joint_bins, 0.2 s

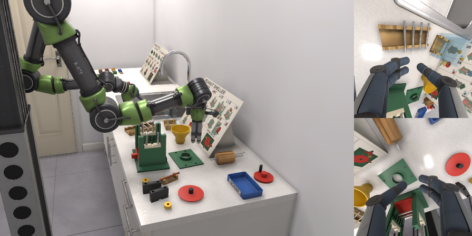R joints 2 14 92 36 -89 117, 578 -170 151, 0 0 -100, -41 -91 0, 24, tips 0 -21 145, 12 20 147, -12 20 147. L joints -8 -30 123 -27 -33 -148, 424 215 132, 41 4 -91, 90 15 41, 15, tips 0 17 145, 12 -16 147, -12 -15 147. Torso joints 839. Base. Camera 124 -1182 709, 31 86 -39, 94 -33 3

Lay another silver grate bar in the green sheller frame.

128 128 128 128 128 128 49 128 128 128 128 128 128 128 128 128 144 135 108 137 135 117 30 128 128 128 128 128 128 128 128 128 128 128 128 128
